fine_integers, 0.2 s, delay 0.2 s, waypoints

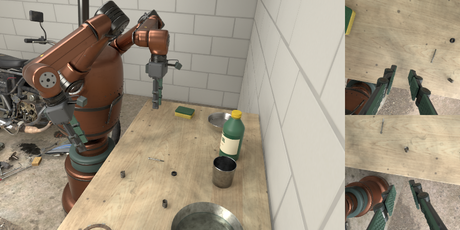R 321 -550 156, 22 16 -96, 40 -91 -6, 36. L 510 -243 190, -1 -9 -100, 0 -100 9, 32. Camera 782 -1191 713, -18 84 -51, 97 23 3
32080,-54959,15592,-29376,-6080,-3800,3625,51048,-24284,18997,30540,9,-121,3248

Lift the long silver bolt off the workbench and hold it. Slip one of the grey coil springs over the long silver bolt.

39653,-55230,10083,-27448,-9506,-6097,3642,51423,-33915,11244,30563,27,-44,2963
